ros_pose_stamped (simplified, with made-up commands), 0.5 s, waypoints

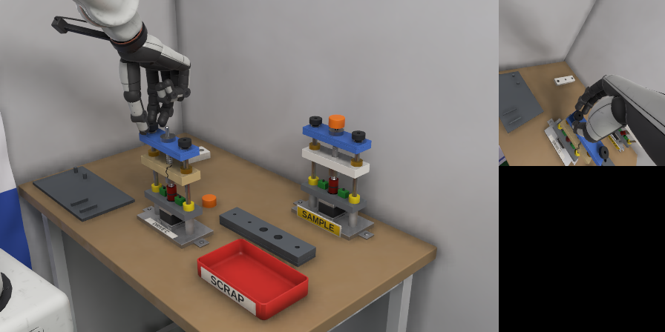R 553 152 221, -1 0 -100, 95 32 0, 27, tips 22 42 176, 34 91 178, 9 91 178, -14 57 94, -31 56 84. Base. Camera -166 -754 651, 67 61 -42, 66 -75 -1
pose: {position: {x: 0.5527, y: 0.1516, z: 0.2207}, orientation: {x: -0.584, y: -0.812, z: 0.000, w: 0.004}}
gripper: {position: 0.0275}
thumb: {thumb_x: 0.0217, thumb_y: 0.0425, thumb_z: 0.1761}
index: {index_x: 0.0338, index_y: 0.0913, index_z: 0.1782}
middle: {middle_x: 0.0093, middle_y: 0.0913, middle_z: 0.1778}
ring: {ring_x: -0.0139, ring_y: 0.0572, ring_z: 0.0938}
little: {little_x: -0.0306, little_y: 0.0555, little_z: 0.0845}
base: {forward: 0.0000, left: 0.0000, turn_left: 0.000}

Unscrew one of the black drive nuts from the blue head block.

pose: {position: {x: 0.5521, y: 0.1546, z: 0.2207}, orientation: {x: -0.800, y: -0.600, z: 0.001, w: 0.000}}
thumb: {thumb_x: 0.0219, thumb_y: 0.0431, thumb_z: 0.1761}
index: {index_x: 0.0337, index_y: 0.0913, index_z: 0.1782}
middle: {middle_x: 0.0093, middle_y: 0.0914, middle_z: 0.1778}
ring: {ring_x: -0.0139, ring_y: 0.0571, ring_z: 0.0940}
little: {little_x: -0.0303, little_y: 0.0556, little_z: 0.0847}
base: {forward: -0.0001, left: 0.0000, turn_left: 0.000}
